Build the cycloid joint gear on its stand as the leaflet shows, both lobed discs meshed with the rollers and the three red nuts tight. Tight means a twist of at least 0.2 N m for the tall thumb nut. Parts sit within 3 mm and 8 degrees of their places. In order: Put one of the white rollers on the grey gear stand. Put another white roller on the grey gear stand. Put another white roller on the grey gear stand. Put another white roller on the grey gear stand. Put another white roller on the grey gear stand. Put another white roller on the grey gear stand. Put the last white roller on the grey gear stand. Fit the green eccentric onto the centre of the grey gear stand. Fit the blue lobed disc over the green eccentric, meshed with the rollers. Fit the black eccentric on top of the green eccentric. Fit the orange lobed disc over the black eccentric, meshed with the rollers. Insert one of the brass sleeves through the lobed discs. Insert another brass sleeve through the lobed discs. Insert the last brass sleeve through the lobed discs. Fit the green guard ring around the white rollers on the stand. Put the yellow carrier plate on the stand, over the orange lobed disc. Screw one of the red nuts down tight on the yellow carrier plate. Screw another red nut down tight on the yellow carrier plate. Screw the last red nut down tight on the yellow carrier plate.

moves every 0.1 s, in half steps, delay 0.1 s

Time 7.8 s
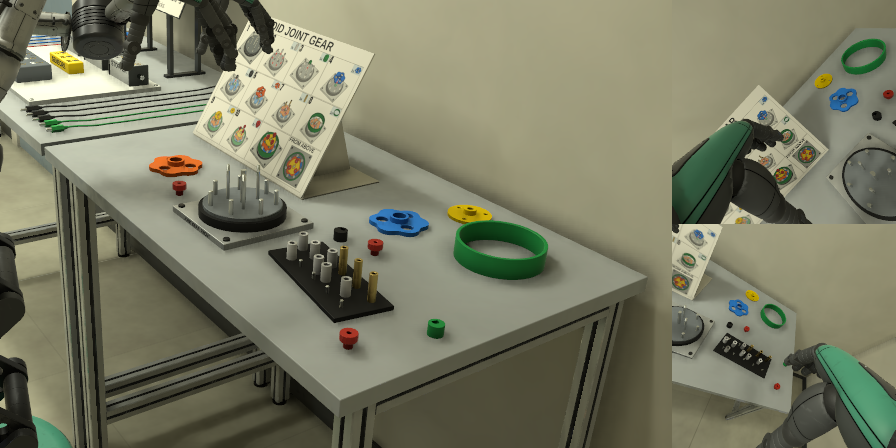C524 R459564507501600500592499540096t515488623i521606624m504606625r487607622l472604602e406584457 L465584613500600500408500460096t515512623i521394624m504394625r487393622l472396602e396589651

hold
B501498500
B502492499
B504483498
B507473497
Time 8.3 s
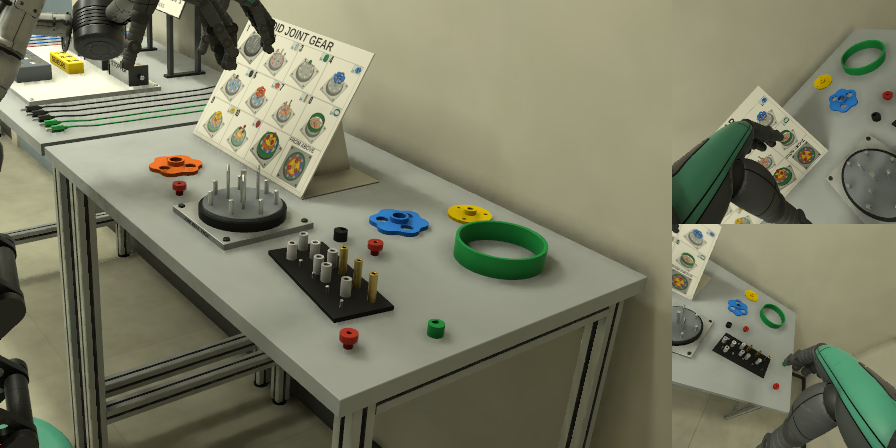C524 R460564505501600500592499539096t515488623i521606624m504606625r487607622l472604602e408584455 L466584611500600500408500460096t515512623i521394624m504394625r487393622l472396602e398589648

R505504491 L505500491 B509464497
B511457496
B512450495
B514444495
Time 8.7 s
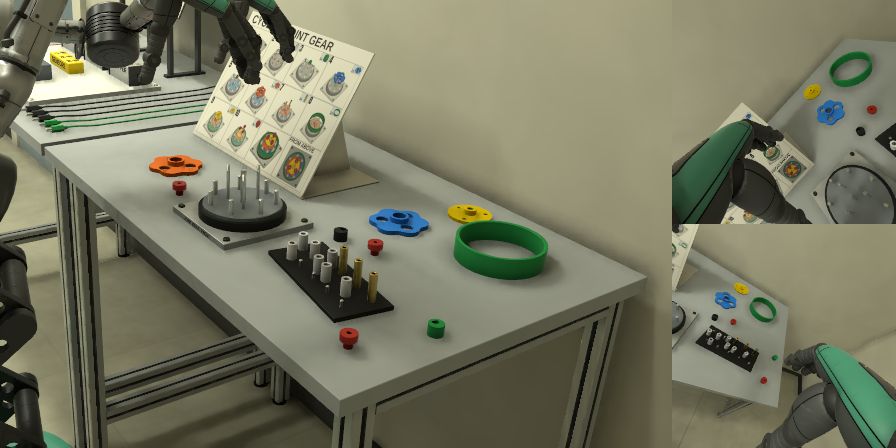C524 R470564489501600500592499538096t515488623i521606624m504606625r487607622l472604602e417585440 L478584595500600500408500462096t515512623i521394624m504394625r487393622l472396602e409589634

B515439495
B517435494
B517432493
B517431493
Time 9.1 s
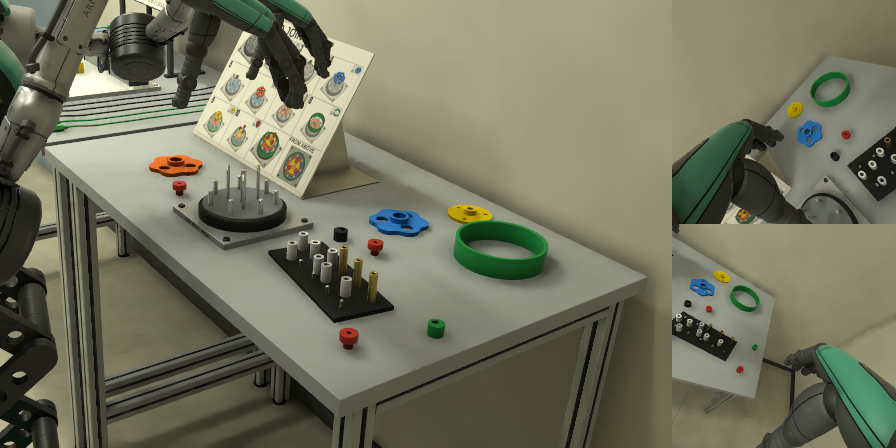C524 R485564465501600500593499537096t515488623i521606624m504606625r487607622l472604602e431585418 L494584571500600500407500463096t515512623i521394624m504394625r487393622l472396602e427589611

B517431493
B517432494
B516434494
B516438494
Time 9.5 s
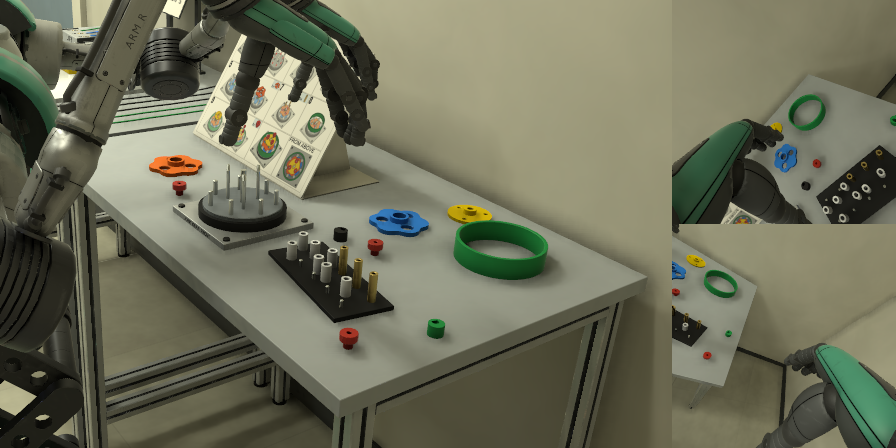C524 R500565440501600500594499535096t515488623i521606624m504606625r487607622l472604602e446585393 L511584545500600500406500465096t515512623i521394624m504394625r487393622l472396602e444589587

B515443494
B513449495
B511455496
B509463497
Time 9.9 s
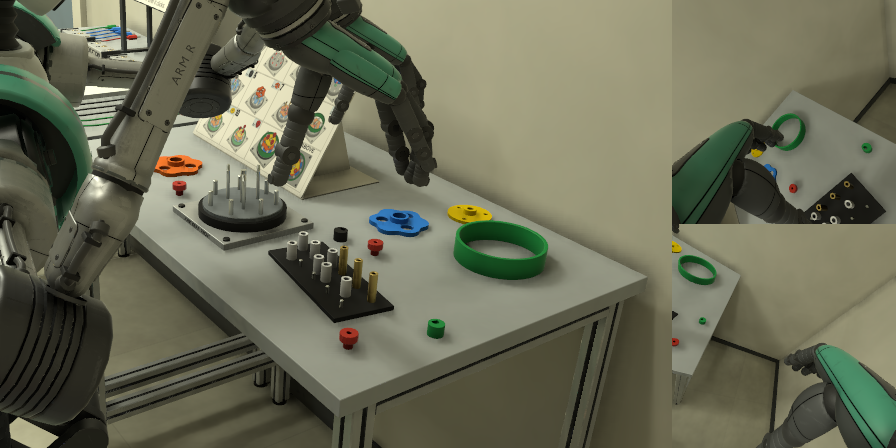C524 R512565420500600500594499534096t515488623i521606624m504606625r487607622l472604602e456585374 L525585525500600501406500466096t515512623i521394624m504394625r487393622l472396602e458589568

B507471497
B505480498
B503489499
hold
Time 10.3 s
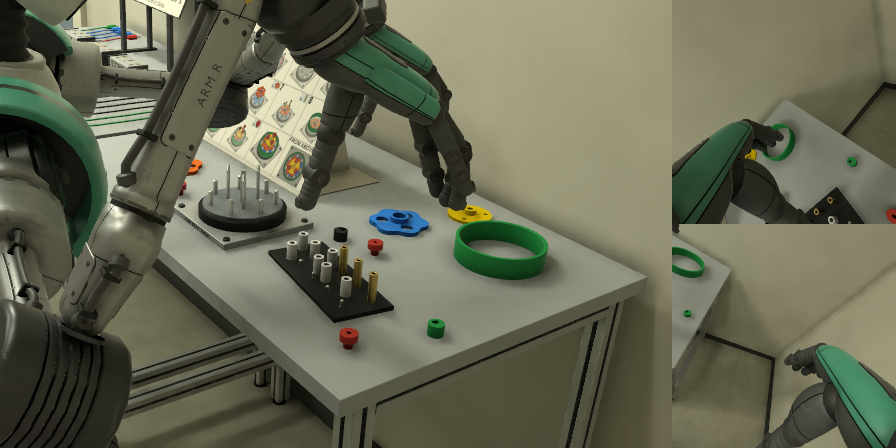C524 R517565411500600501594499533096t515488623i521606624m504606625r487607622l472604602e461585366 L530584516500600501406500467096t515512623i521394624m504394625r487393622l472396602e464589560

hold
hold
hold
hold
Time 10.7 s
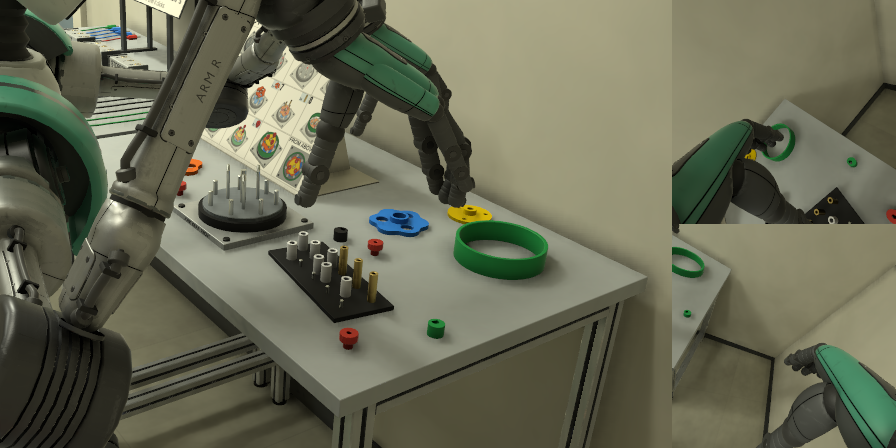C524 R516564412501600500594499533096t515488623i521606624m504606625r487607622l472604602e461585366 L530584517500600500406500467096t515512623i521394624m504394625r487393622l472396602e464589560

hold
Li499500500m500508500r500502501
Li497500500m500530494r500525500l501510505
Li495500500m501553474r501555484l504540505
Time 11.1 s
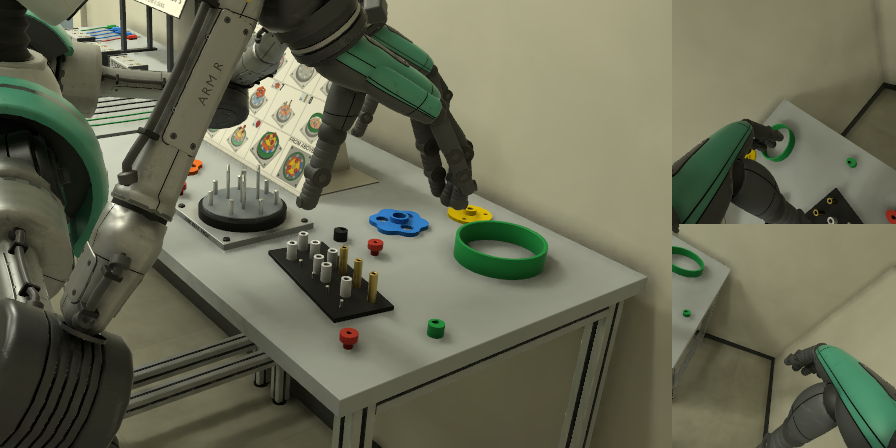C524 R516564412501600500594499533096t515488623i521606624m504606625r487607622l472604602e461585366 L530584517500600500406500467096t515512623i520394624m504406625r487400623l472398603e464589559

Li495500500m502551453r502559458l507562483
Lm502529457r502537446l506551456
Lr501512463l503524456
Lr501501485l500502474
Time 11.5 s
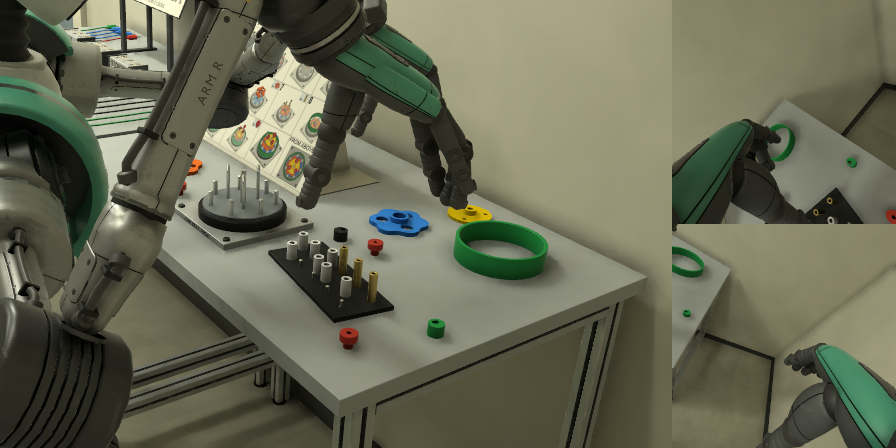C524 R516565412501600500594499533096t515488623i521606624m504606625r487607622l472604602e461585366 L530584517500600500406500467072t515512623i515395624m506456576r490460570l479462569e464589560

Lr501500496l500500494
Ll501500498
L493510509t500495502i500510502r500500499l501500498e494504515
L480532529500498500500t500490502i500516502e479514548
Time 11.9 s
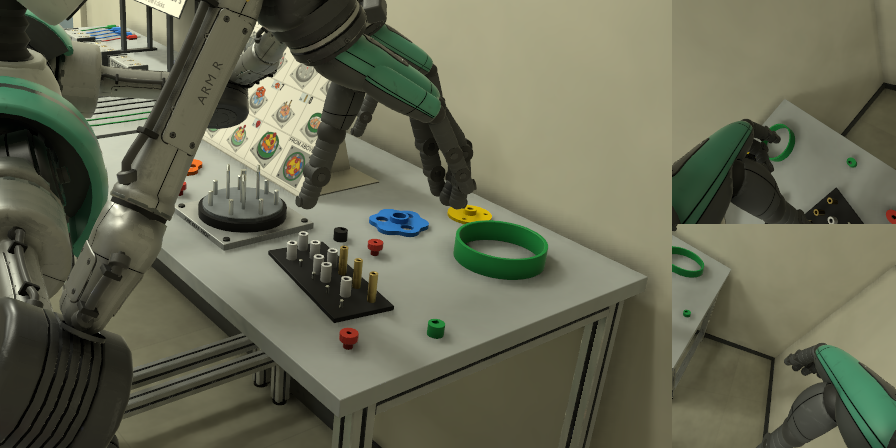C524 R516565411501600500594499533096t515488623i521606624m504606625r487607622l472604602e461585366 L529585517500600500406500467070t515511623i515397624m506456575r490460566l479462561e463589560

L468556552t500489501i500516501e464520581
L460570565500496500500t500488500i500511500e449516599
L457578570t500490500i500511500e438510603
L456578568t500489500i500512500e427500599
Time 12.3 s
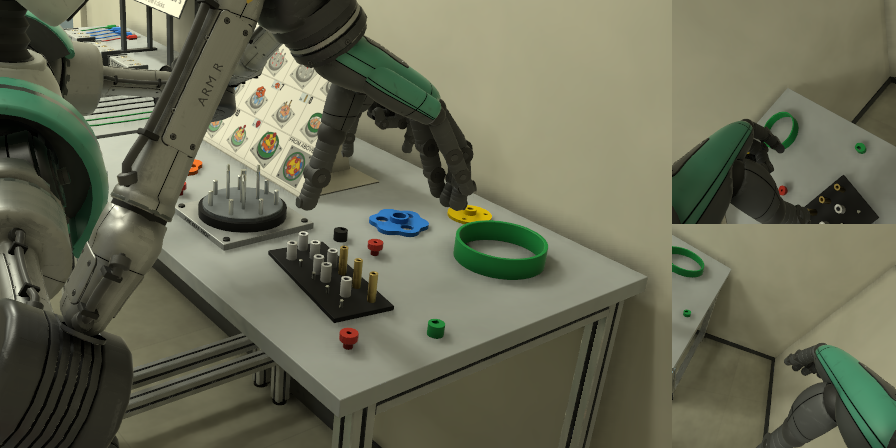C524 R516564412501600500594499533096t515488623i521606624m504606625r487607622l472604602e461585366 L522598529501600501407501465046t515496625i515416626m506456575r490460566l479461560e453592579

L456578568498496502500t500489500i500511500e425512585
L456576568t500490500i500512500e424526569
L456580568500496500500t500490500i500506500
L456578568500496500500t500491500i500506500
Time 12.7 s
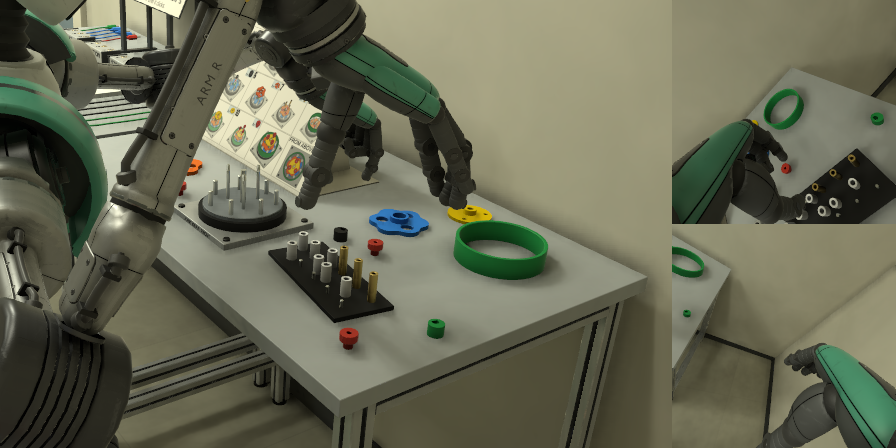C524 R516565412501600500594499533096t515488623i521606624m504606625r487607622l472604602e461585366 L513615543500600500407501462026t515484625i515430626m506456574r490460566l479461560e437597594

L456578568t500490500
L456578568500496500500t500493499i501511498m500500499r500500499l500499499
L456576568t500499500i500501500m500501500r499500500l500499500
L460572563500496500500t500499500r499500500
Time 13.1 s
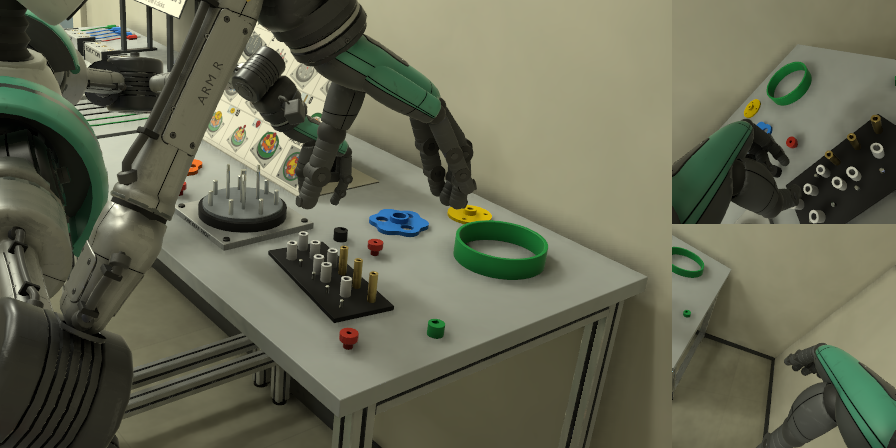C524 R516564412501600500594499533096t515488623i521606624m504606625r487607622l472604602e461585366 L504631556501600500408501460013t515475624i516437625m506456574r490460566l479461559e419602603

L469556549r500500501
L484530525
hold
hold
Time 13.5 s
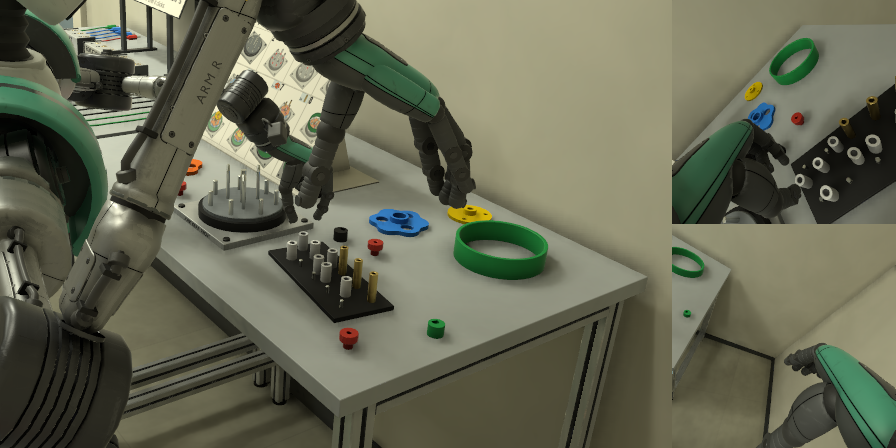C524 R516564412501600500594499533096t515488623i521606624m504606625r487607622l472604602e461585366 L499638563501600500409501459015t515475625i515433626m506457574r490460567l479460560e410602605

hold
hold
L498522500
L498544498500500502500
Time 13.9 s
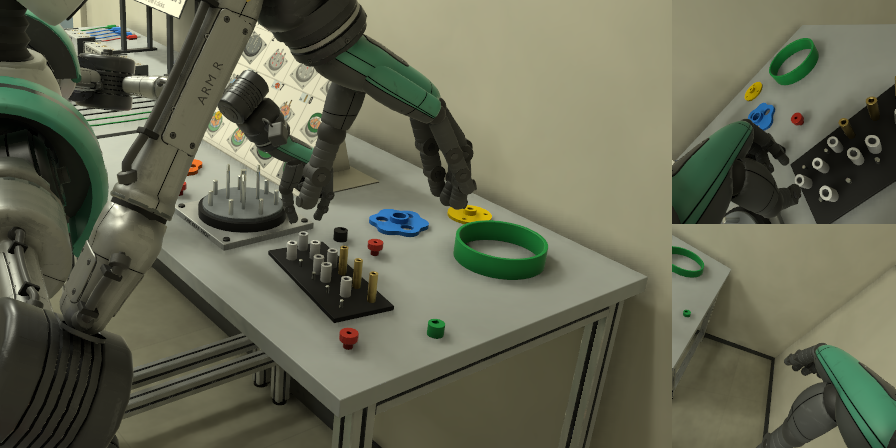C524 R516564412501600500594499533096t515488623i521606624m504606625r487607622l472604602e461585366 L500639563501600500409501459015t515475625i515433626m506457574r490460567l479460560e410602605

L498550498
L500536500
L500520500
hold
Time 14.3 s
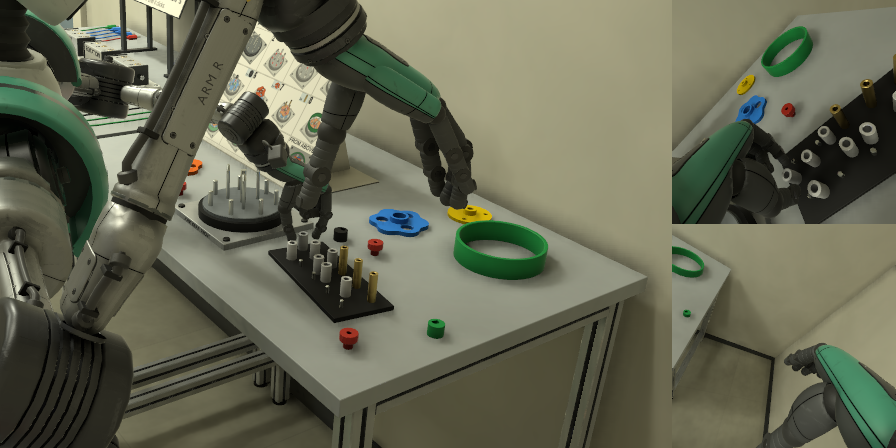C524 R516565412501600500594499533096t515488623i521606624m504606625r487607622l472604602e461585366 L499647563499600500409500459015t515475625i515433626m506457574r490460567l479460560e409605605

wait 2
L498500502
hold
L498498502
hold
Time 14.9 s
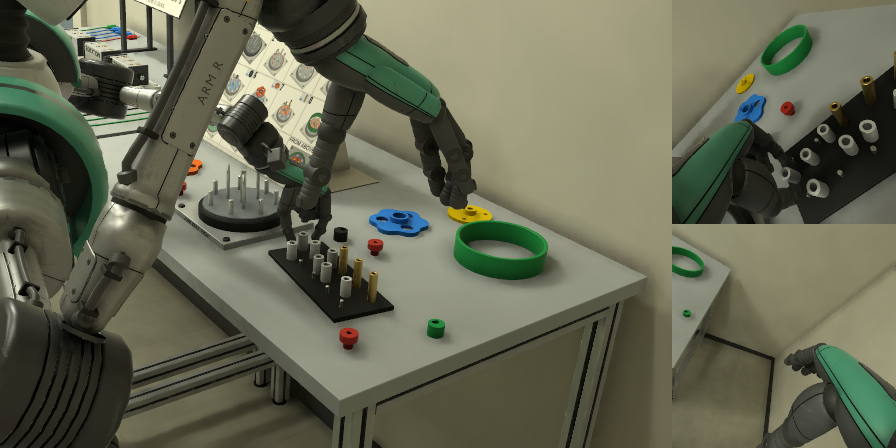C524 R516564412501600500594499533096t515488623i521606624m504606625r487607622l472604602e461585366 L499647563500600500409500459015t515475625i515433626m506457574r490460567l479460560e409605605

hold
L500500500
Lt500496500i500504500
Lt500494500i500506500
Lt500494500i500506500m500499500
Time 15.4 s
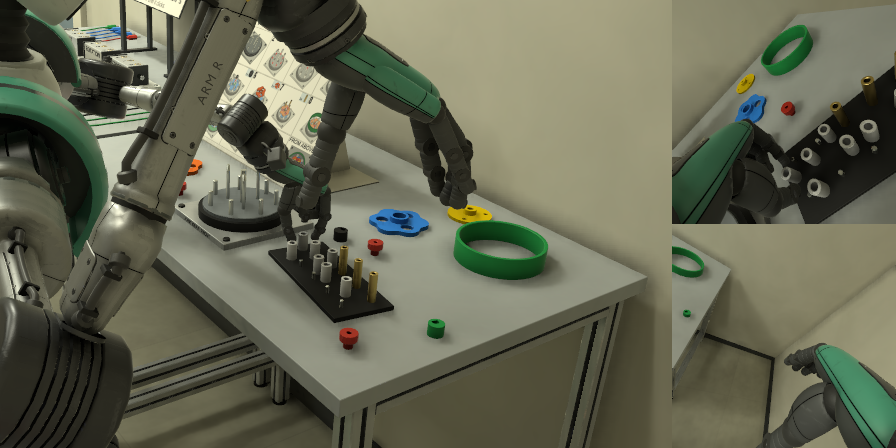C524 R516564412501600500594499533096t515488623i521606624m504606625r487607622l472604602e461585366 L499647563500600500409500459010t515472625i515436626m506457574r490460567l479460560e409605605

Lt499495500i500506500
Lt500495500i501506500
Lt500495500i501507500
Lt501496498i501505498r500500499
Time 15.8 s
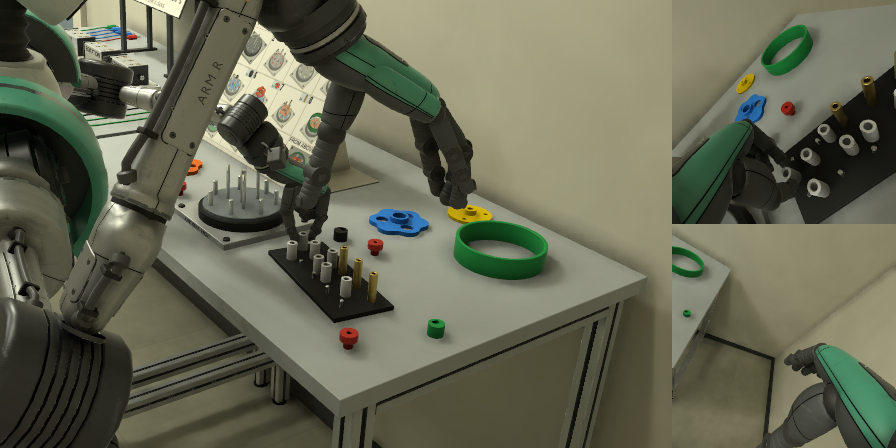C524 R516564412501600500594499533096t515488623i521606624m504606625r487607622l472604602e461585366 L499647563500600500409500459005t515468625i516441627m506456574r490460567l479460560e409605605

Lt501492497i501509496m500500497r500500497l500500498
Lt501488496i502512495
Li502511496m500500497r500500497l501500497
Lt501487496m500500497r500500497
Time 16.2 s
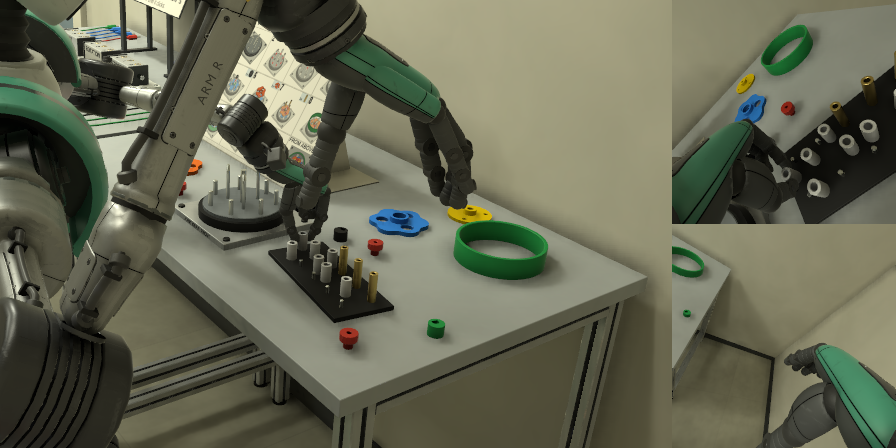C524 R516565412501600500594499533096t515488623i521606624m504606625r487607622l472604602e461585366 L499647563500600500409500459004t515468624i516442625m507456572r490460564l479460558e409605605

Lm500500497r500500497l501499498
L500496500m500500497r500500497l500500498
L500482500
L497464505t501489497m500500497r500500497l500500498
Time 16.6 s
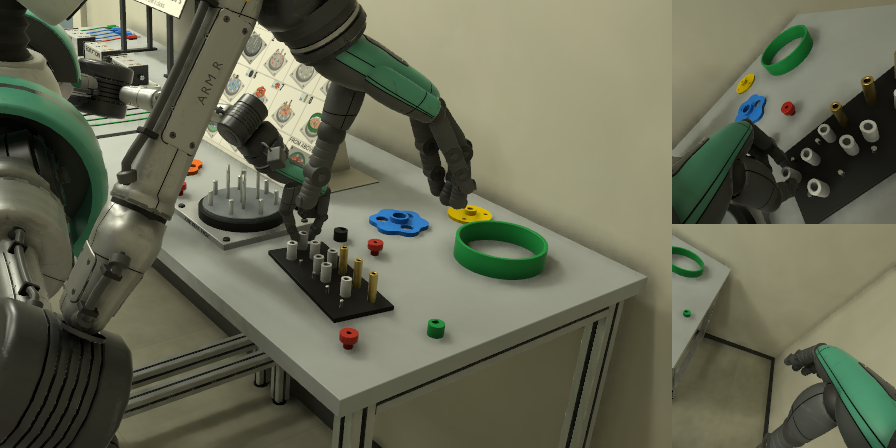C524 R516565412501600500594499533096t515488623i521606624m504606625r487607622l472604602e461585366 L499646563500600500409500459003t515467624i516442626m507456568r490460560l479460555e409604605

L488450524
L475446549m500500497r500499497l500499498
L467450570500502500500
L460456581m500500497l500499498
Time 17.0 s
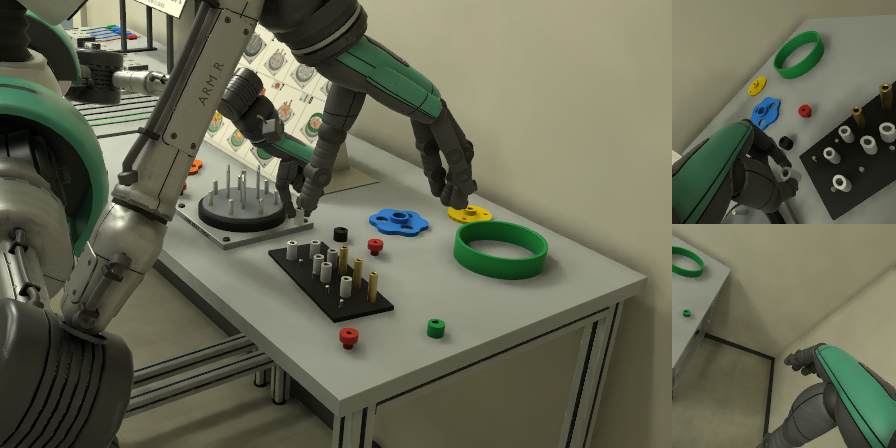C524 R516565412501600500594499533096t515488623i521606624m504606625r487607622l472604602e461585366 L495636571500600501409500460004t515467624i516442626m507456565r490459557l478459553e401597608

L459462584
L462470579t502488496m500499498r499499499
L470482564
L479494546
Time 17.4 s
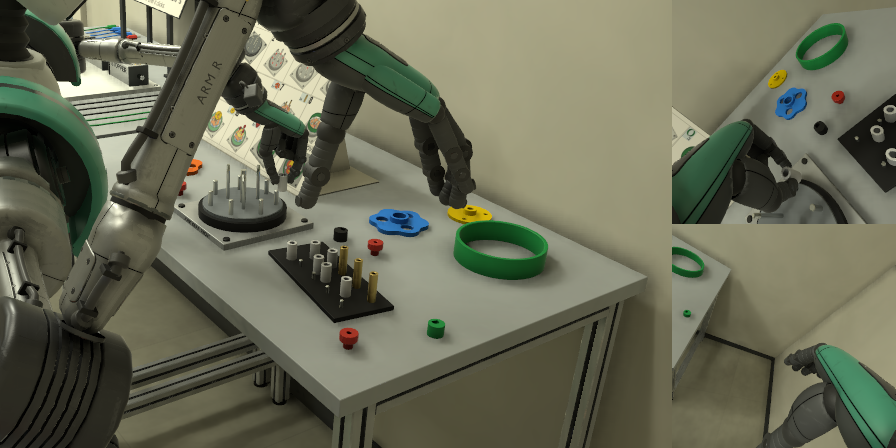C524 R516564412501600500594499533096t515488623i521606624m504606625r487607622l472604602e461585366 L487630587500600500408500460004t515467624i516442626m507455563r490458556l478459551e386587610

L488508526t501489497r500498499
L494514511
L498512502
hold
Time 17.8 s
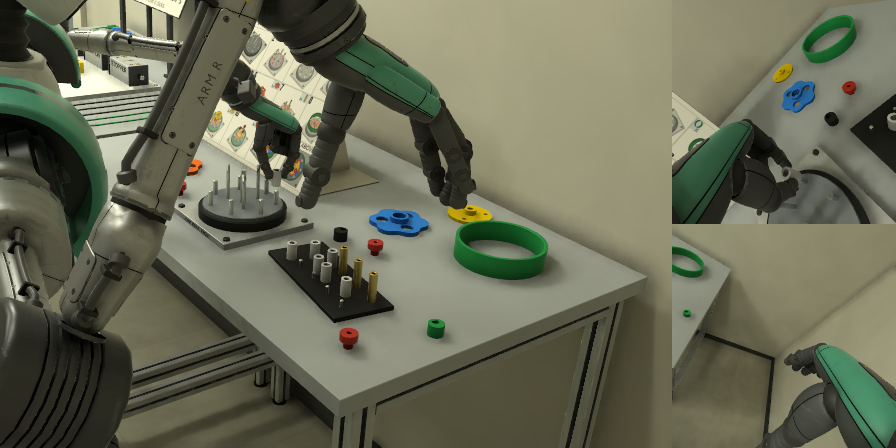C524 R516565412501600500594499533096t515488623i521606624m504606625r487607622l472604602e461585366 L486632590500600500408500460004t515467624i516442626m507455562r490457556l478459551e382585609

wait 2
L500504502502502502500
L503510504504502501500
L503512506
L503512506
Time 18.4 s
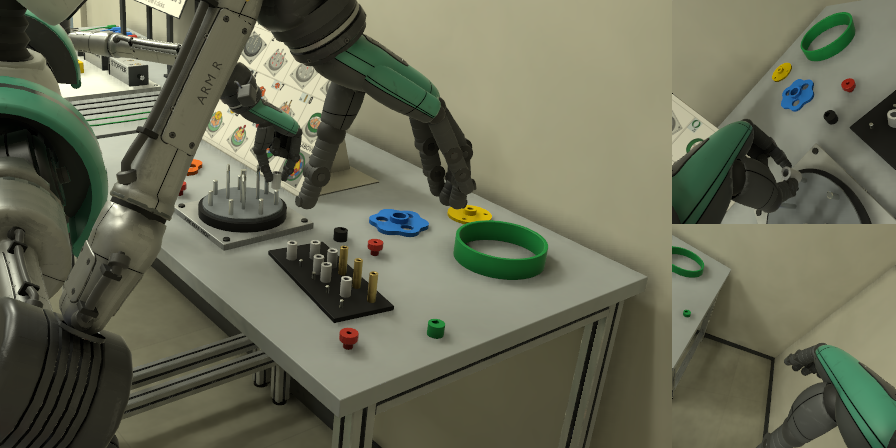C524 R516564412501600500594499533096t515488623i521606624m504606625r487607622l472604602e461585366 L486633591499600502408500461004t515467624i516442626m507455562r490457556l478459551e383586609

L500510502
L500510498
hold
hold
